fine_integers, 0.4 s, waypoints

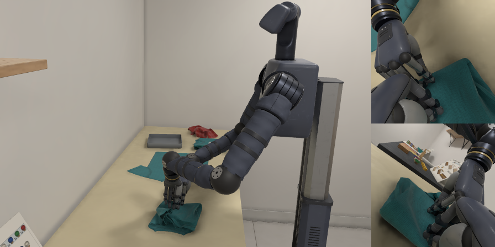R 426 10 25, 8 47 -88, 15 87 47, 0, tips 13 46 123, 22 48 125, 4 49 125, -12 47 122, -28 49 109. L 434 79 39, -1 26 -97, -4 97 26, 0, tips 15 -52 121, 22 -50 125, 5 -46 125, -12 -47 122, -28 -49 109. Base. Camera 203 1395 726, 15 -96 -24, -99 -16 3
42551,1000,2489,2598,29961,7529,0,1313,4588,12281,2187,4824,12500,368,4857,12497,-1248,4738,12176,-2791,4916,10906,43397,7909,3922,625,-31114,-4083,0,1512,-5243,12054,2243,-4962,12532,545,-4596,12494,-1235,-4672,12161,-2803,-4915,10923,0,0,0

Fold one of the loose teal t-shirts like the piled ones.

42531,1023,2452,2601,29964,7530,0,1880,7039,10993,1872,3125,11732,488,4160,12096,-1248,4728,12175,-2781,4912,10906,43662,8600,3867,563,-31108,-4387,44,1794,-6922,11104,1912,-3437,11821,488,-3856,12025,-1234,-4664,12161,-2794,-4911,10923,0,0,0
